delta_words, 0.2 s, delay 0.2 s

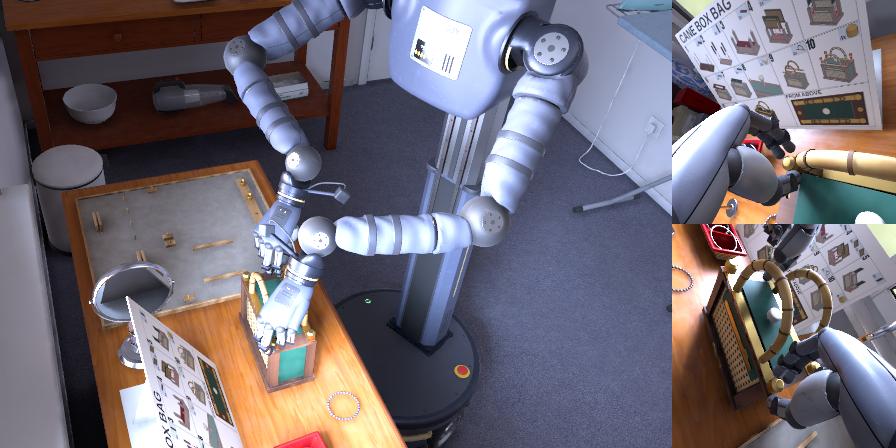R -22 1053 1038, 0 100 0, -45 0 -89, 21, tips 15 29 125, 24 65 125, 6 65 125, -10 41 63, -21 39 57. L -22 1051 839, 0 100 0, 52 0 85, 21, tips 15 -29 124, 24 -64 125, 6 -65 125, -10 -39 63, -21 -39 57. Base. Camera 1202, 6 67 74, 100 -9 0

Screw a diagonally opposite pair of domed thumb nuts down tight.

R right 2 near 1 tipaway 0 close 1t500500500i500500500m500500500r500499502l500500502 L right 1 down 1 near 1 tipaway 0 close 1t500500500i500500500m500500499r500500502l501500501 B500500500
